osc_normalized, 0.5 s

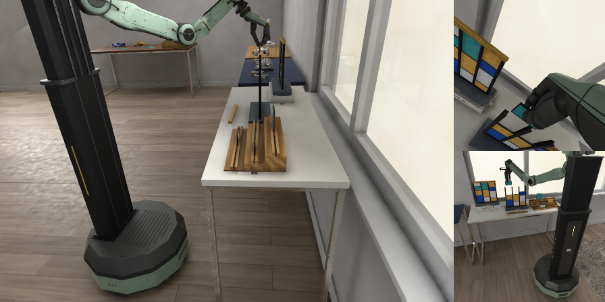R 658 553 1183, 4 0 -100, 99 12 4, 1, tips 20 46 148, 27 66 150, 5 66 149, -16 65 145. Base. Camera 876 -1089 1381, -23 86 -46, 97 23 -5

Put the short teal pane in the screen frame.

[0.012, 0.026, -0.048, 0.000, 0.000, 0.000, 1.00, -0.007, -0.003, 0.000, 0.000, 0.000, 0.000, 0.000, 0.000, 0.000, 0.001, -0.008, -0.004, 0.000, 0.000, 0.000]
